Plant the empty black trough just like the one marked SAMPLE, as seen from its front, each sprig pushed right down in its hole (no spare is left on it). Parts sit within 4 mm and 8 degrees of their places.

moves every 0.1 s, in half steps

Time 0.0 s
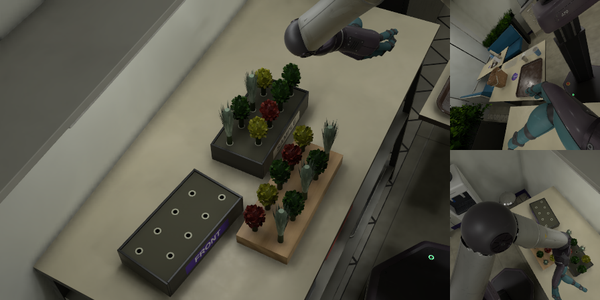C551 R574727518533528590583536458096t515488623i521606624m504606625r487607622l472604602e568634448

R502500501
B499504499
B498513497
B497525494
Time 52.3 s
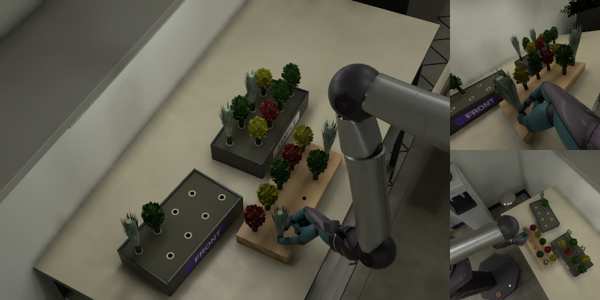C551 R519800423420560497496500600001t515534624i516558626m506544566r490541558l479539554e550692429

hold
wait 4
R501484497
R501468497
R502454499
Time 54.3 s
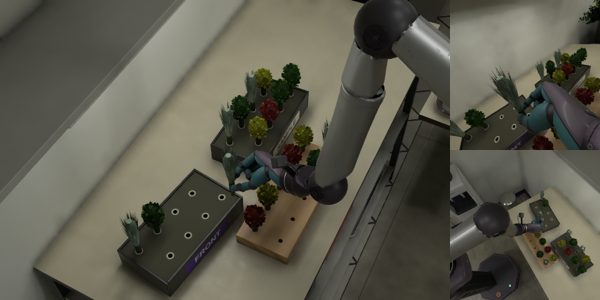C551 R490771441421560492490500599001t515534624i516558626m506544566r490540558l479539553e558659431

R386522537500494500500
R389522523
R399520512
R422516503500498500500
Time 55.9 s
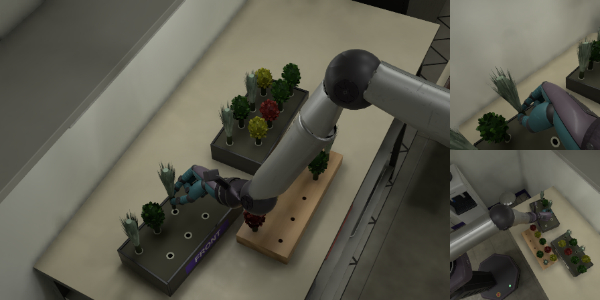C551 R458784442420559487486502599001t515534624i516558626m506544566r490540558l479539553e547680424

R502522499
R503520501
R501516502
R503510501
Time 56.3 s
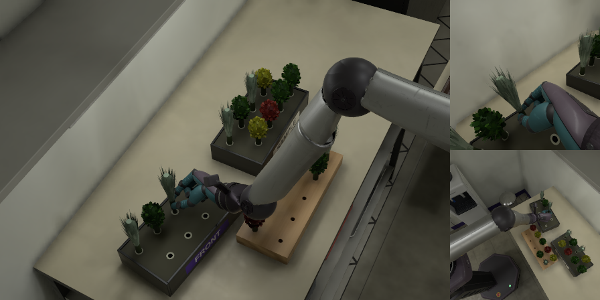C551 R458789442420558487486502599001t515534624i516558626m506544566r490540558l479539553e547684424

hold
hold
hold
R502506499
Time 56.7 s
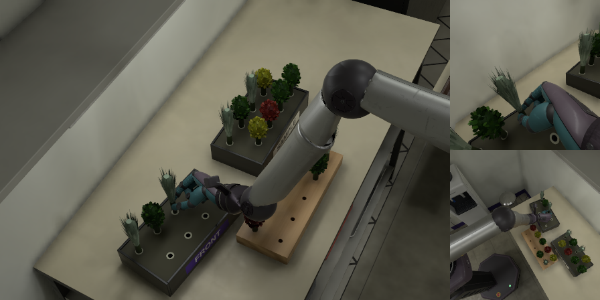C551 R458790442420559487486502599001t515534624i516558626m506544566r490540558l479539553e547684424

R503516501
R503522501
R503522501
R504516499
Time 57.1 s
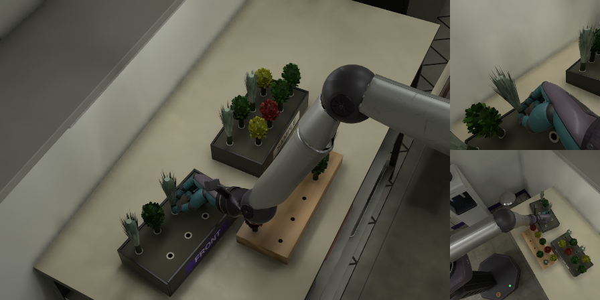C551 R458793442420559487486502599001t515534624i516558626m506544566r490540558l479539553e546688424

hold
R504500499
R502498499
hold
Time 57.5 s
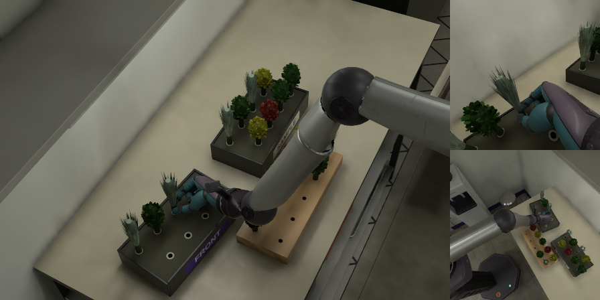C551 R458794442420558488486502599001t515534624i516557626m506544566r490540558l479539553e546688424

hold
Rt501504499i501496499
Rt501500500i500499500
R503498501t500498500i500502500
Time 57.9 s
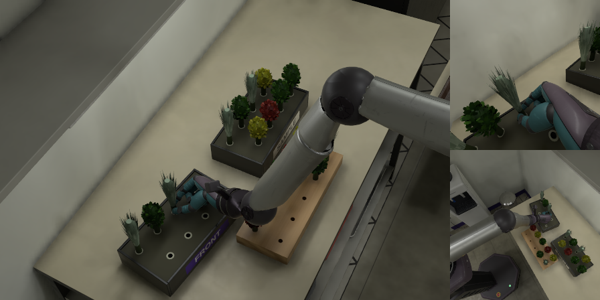C551 R458794442420559488486502599003t516533624i516558626m506544566r490540558l479539553e546688424

Rt500496500i499504500
Rt500489500i499512499m500500502r500500502l500500502
Ri499512499r500498503l500500503
Rt500495500i500508499m500500502r500500505l500500503
